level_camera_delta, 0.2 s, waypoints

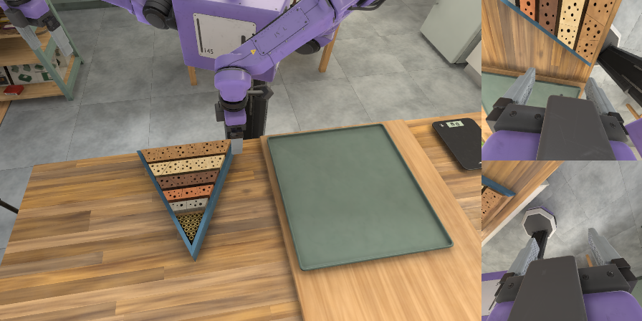R -523 436 674, 0 100 0, -96 0 30, 94. L -20 588 484, -1 100 0, -15 0 99, 94. Base. Camera 787, 0 83 56, 100 0 0

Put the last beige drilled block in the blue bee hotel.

R500500500500500500500 L552501508501500499500 B500500500
